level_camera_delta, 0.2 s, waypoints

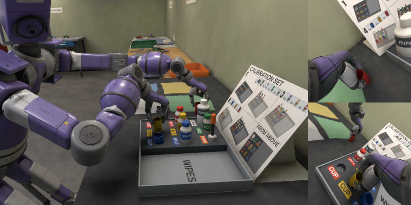R 1 391 829, -1 100 -1, 91 1 42, 29, tips 15 24 124, 24 68 125, 6 68 125, -10 43 56. L 209 426 1075, 0 100 0, -100 0 5, 29, tips 15 -24 124, 24 -67 125, 6 -68 125, -10 -42 56. Base. Camera 480, -1 36 93, 100 3 0

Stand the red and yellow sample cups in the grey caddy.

R500505500499500500485t500513497i499494499m500493498r500500500 L500500500500500500485t503487497i499507498m500505498r500499500 B500500500
